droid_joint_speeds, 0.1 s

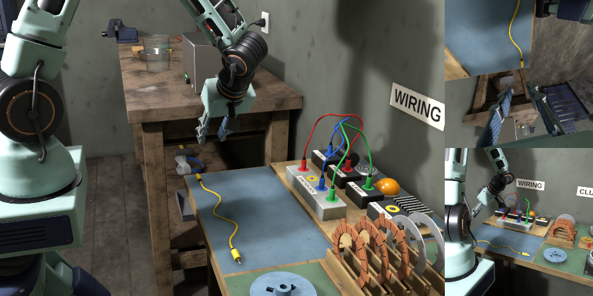R joints -23 22 -22 124 58 59 41, 390 196 133, -10 62 -78, -99 -16 0, 40. Torso joints 341. Base. Camera 190 -764 516, 21 90 -39, 97 -23 -1

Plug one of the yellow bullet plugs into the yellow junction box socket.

[0.40, 0.53, 0.20, 0.47, 1.12, 0.13, -1.25, 0.71, -0.003, 0.000, 0.000, 0.00]
